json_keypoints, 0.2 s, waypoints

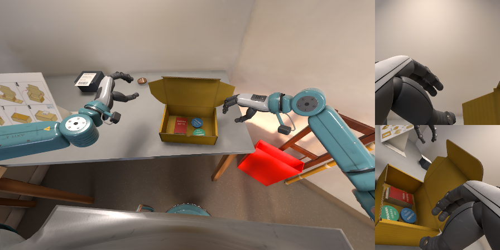R 485 -144 151, 13 32 -94, 50 80 34, 41, tips 15 19 124, 21 75 125, 4 75 125. L 524 234 232, 72 -45 -52, -69 -41 -60, 41, tips 15 -19 125, 21 -75 125, 4 -75 125. Base. Head 4 55. Camera 148 5 552, 57 4 -82, 7 -100 0
{"right": {"points": [470.2, -182.0, 263.4, 470.1, -168.7, 140.3, 500.5, -119.7, 160.8], "thumb": [15.2, 19.0, 124.3], "index": [21.2, 75.3, 125.3], "middle": [3.9, 75.0, 125.1]}, "left": {"points": [437.2, 288.2, 294.0, 503.0, 221.2, 213.2, 545.2, 246.1, 250.3], "thumb": [15.1, -18.7, 124.6], "index": [21.1, -75.2, 125.3], "middle": [4.2, -75.1, 125.3]}, "base": [0.0, 0.0, 0.000], "head": [0.069, 0.961]}

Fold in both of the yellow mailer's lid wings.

{"right": {"points": [462.3, -216.1, 272.3, 460.9, -183.3, 152.9, 502.8, -146.5, 178.2], "thumb": [15.5, 19.1, 124.4], "index": [21.3, 75.5, 125.2], "middle": [3.9, 74.6, 125.4]}, "left": {"points": [450.4, 300.8, 279.8, 510.4, 217.5, 210.6, 555.2, 252.7, 234.6], "thumb": [15.2, -18.5, 124.6], "index": [21.1, -75.0, 125.3], "middle": [4.2, -75.3, 125.4]}, "base": [0.1, 0.0, 0.000]}
